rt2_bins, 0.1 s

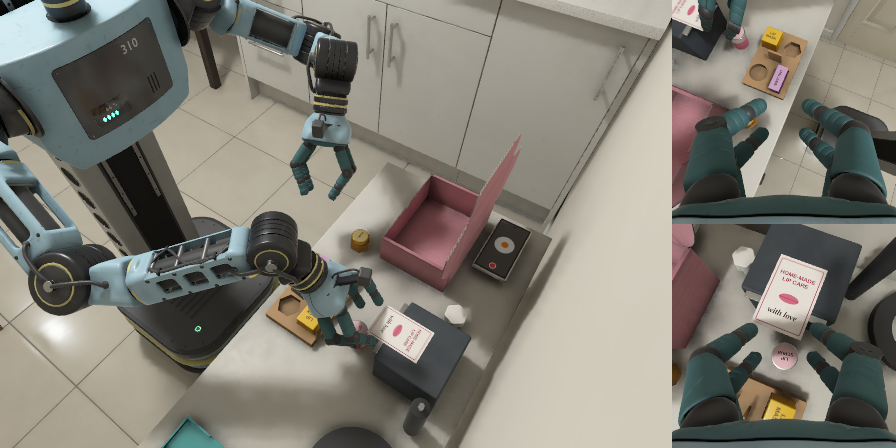R 670 -57 78, 54 22 -81, 38 -93 0, 53, tips 19 -35 131, 19 35 131, -19 35 131, -19 -35 131. L 479 92 140, 22 -55 -80, -93 -37 0, 36, tips 19 26 131, 19 -26 131, -19 -26 131, -19 26 131. Base. Camera 824 -335 755, -36 49 -80, 82 57 -2

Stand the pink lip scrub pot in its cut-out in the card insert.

0 128 128 121 128 128 128 133 128 128 128 128 128 128 128 128 128 128 128 128 128 128 128 128 128 128 173 128 128 128 128 128 128 128 128 128 128 128 128 128 128 128
